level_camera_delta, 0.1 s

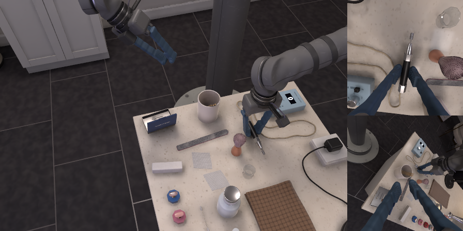R -31 605 657, 64 77 -2, 69 -58 -43, 20. L 231 819 553, 0 100 0, -97 0 -26, 18. Camera 1611, -2 80 60, 100 2 0

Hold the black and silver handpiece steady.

R549505476500500500500 L499441504502502502482
